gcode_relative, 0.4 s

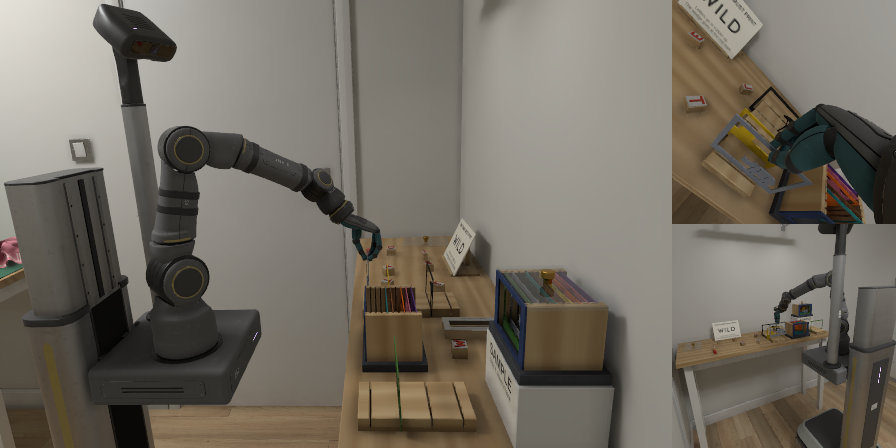R 454 205 944, 5 0 -100, 100 -1 5, 0, tips 13 31 104, 19 44 106, 5 44 105. Base. Camera 465 -865 1296, -8 97 -24, 100 7 -5

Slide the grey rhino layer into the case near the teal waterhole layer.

G91 G1 X0.1 Y0.0 Z10.3 A0.0 B0.0 C0.0 S0.0
